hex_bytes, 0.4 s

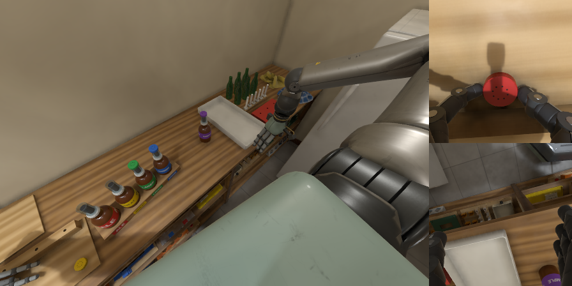R 269 559 448, 1 100 0, -85 1 -52, 126, tips 0 -75 145, 23 74 147, 0 74 147, -23 74 147. L -777 767 -95, 0 100 0, -85 0 -53, 39, tips 0 29 145, 23 -103 129, 0 -28 146, -23 -103 129. Base. Camera 1656, 0 79 61, 100 0 0

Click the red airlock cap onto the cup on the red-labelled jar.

8008008008008008000008008008008008008008008008008008008007F87FB7DA800800800D908005E96BF800862850800AD75CA80086184F800800800
